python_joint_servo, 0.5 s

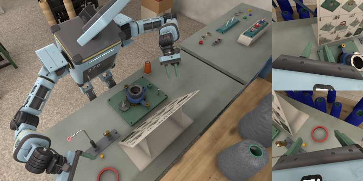R joints 86 58 -35 79 -88 74 -34, 637 -406 989, 50 49 -71, 70 -72 0, 110. L joints 122 69 -81 127 -107 61 36, 529 243 1034, 63 -31 -71, -45 -89 -1, 38. Torso joints 387. Base. Camera 911 -336 1750, -49 38 -78, 66 75 -4
right.servo_j([1.500, 1.011, -0.613, 1.384, -1.530, 1.298, -0.590])
right.gripper.move(0.110)
left.servo_j([2.123, 1.202, -1.413, 2.214, -1.870, 1.072, 0.631])
left.gripper.move(0.038)
torso.move(0.387)
base.move(0.000, 0.000, 0.000)

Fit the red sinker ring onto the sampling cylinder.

right.servo_j([1.345, 0.970, -0.630, 1.339, -1.541, 1.144, -0.701])
left.servo_j([2.124, 1.202, -1.413, 2.213, -1.868, 1.074, 0.629])
